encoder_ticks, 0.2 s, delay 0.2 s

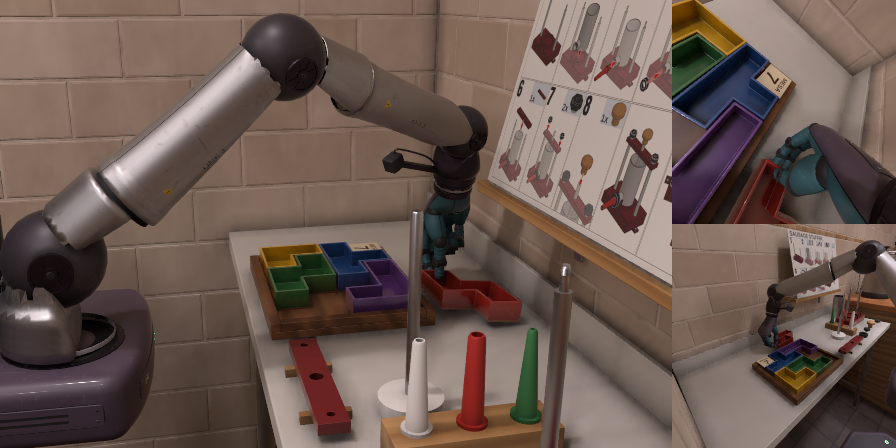R joints -5 51 27 64 -5 62 -67, 599 227 33, 0 -35 -94, -1 94 -35, 0, tips 16 39 124, 25 53 124, 8 54 125, -10 35 63, -22 42 51. Torso joints 604. Base. Camera 238 -846 457, 17 94 -29, 98 -18 0
1990,2626,2351,2779,1988,2753,1287,0,16,39,124,25,53,124,8,54,125,-10,35,63,-22,42,51,604,0,0,2048

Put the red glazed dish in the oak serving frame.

1987,2600,2355,2756,1992,2800,1296,0,19,71,107,21,39,118,5,39,117,-10,35,63,-21,42,51,605,0,0,2048
